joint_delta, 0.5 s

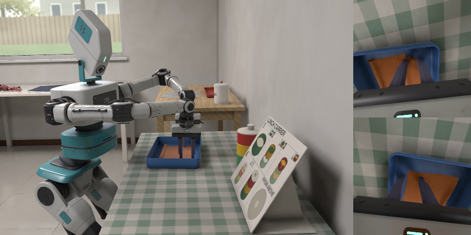R joints 93 -1 -94 56 -83 86 -51, 536 34 19, -2 5 -100, -96 -29 1, 42. L joints 113 50 -121 102 -76 73 -27, 465 257 19, 0 -5 -100, 96 29 -1, 30. Torso joints 211. Base. Camera 1054 -1425 571, -35 91 -22, 93 36 -3

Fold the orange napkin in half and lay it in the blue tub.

R499498499498499499499458 L498501500499500499498477
